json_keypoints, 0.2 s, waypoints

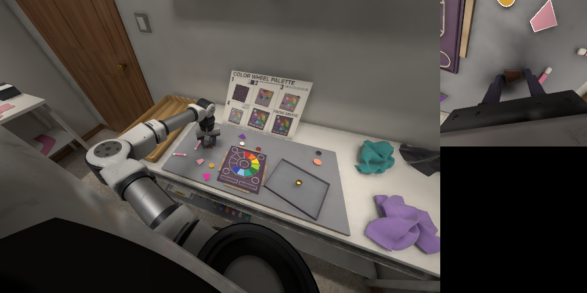R 664 322 794, 1 0 -100, -70 71 -1, 47. Base. Camera 239 36 1361, 59 30 -75, 46 -89 0
{"arm": {"points": [663.1, 322.0, 914.4, 687.4, 298.1, 794.6, 640.4, 345.9, 794.2]}, "base": [0.0, 0.0, 0.000]}

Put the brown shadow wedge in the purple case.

{"arm": {"points": [664.1, 322.5, 913.4, 680.5, 305.2, 793.5, 647.5, 338.8, 793.4]}}
